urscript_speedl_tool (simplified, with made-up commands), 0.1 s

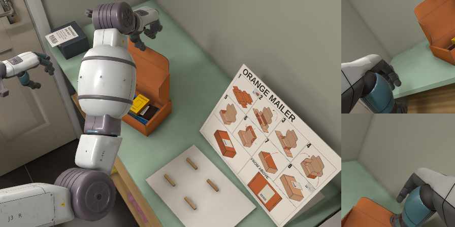R -76 843 897, 9 99 13, 59 -16 79, 18, tips 21 31 153, 23 85 155, 9 54 93. L -466 1035 908, 21 94 27, -59 34 -73, 45, tips 21 -25 153, 30 -90 154, 6 -91 155. Base. Camera 1932, 0 81 58, 100 0 0

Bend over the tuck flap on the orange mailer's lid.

right: speedl(in_tool([-0.006, -0.026, 0.101, 0.00, 0.00, 0.00]), a=5)
right: rq_move(215)
right: set_thumb([0.000, 0.000, 0.000])
right: set_index([0.000, 0.000, 0.000])
right: set_middle([0.000, 0.000, 0.000])
left: speedl(in_tool([0.000, 0.000, 0.000, 0.00, 0.00, 0.00]), a=5)
left: rq_move(159)
left: set_thumb([0.000, 0.000, 0.000])
left: set_index([0.000, 0.000, 0.000])
left: set_middle([0.000, 0.000, 0.000])
set_base([0.000, 0.000, 0.00])
